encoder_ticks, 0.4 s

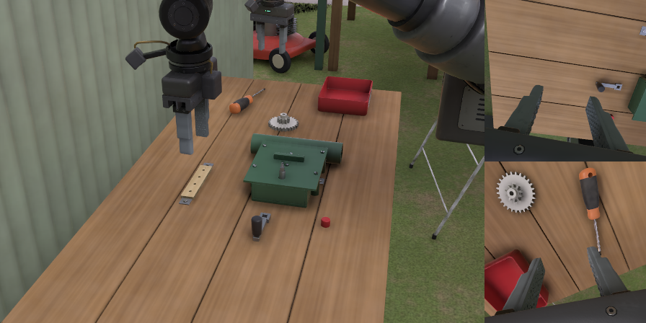R joints 107 42 -130 69 -67 22 -142, 594 -482 180, 0 0 -100, 98 -19 0, 54. L joints 125 33 -126 111 -65 21 -17, 504 271 281, 0 0 -100, 0 -100 0, 54. Torso joints 803. Base. Camera 149 1059 721, 29 -82 -49, -95 -32 -1
3264,2530,565,2834,1285,2294,427,54,3470,2426,610,3314,1306,2290,1857,54,803,0,0,2048

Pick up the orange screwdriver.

3271,2542,567,2852,1284,2286,431,54,3476,2427,614,3329,1305,2287,1870,54,803,46,1,2079
